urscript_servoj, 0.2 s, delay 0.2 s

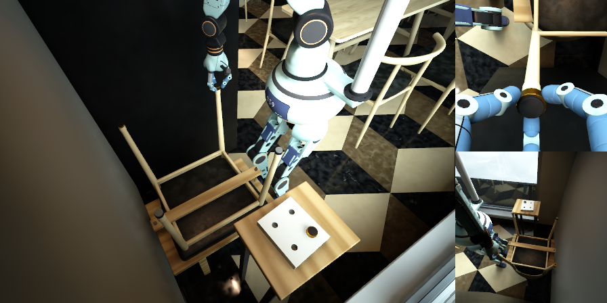R joints 37 23 139 15 13 -22, 241 -192 104, 0 0 -100, 87 -49 0, 26, tips 0 -21 146, 19 10 146, -17 11 146. Torso joints 300. Base. Camera 619 564 740, -29 -53 -79, -86 51 -2
servoj([0.6381, 0.3937, 2.4343, 0.2662, 0.2345, -0.3846])
rq_move(208)
set_thumb([0.000, -0.021, 0.146])
set_index([0.019, 0.010, 0.146])
set_middle([-0.017, 0.011, 0.146])
set_torso([0.300])
set_base([0.000, 0.000, 0.0000])

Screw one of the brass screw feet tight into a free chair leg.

servoj([0.6405, 0.3944, 2.4341, 0.2818, 0.2359, 0.4775])
rq_move(236)
set_thumb([0.000, -0.006, 0.139])
set_index([0.000, 0.001, 0.137])
set_middle([0.001, -0.001, 0.136])
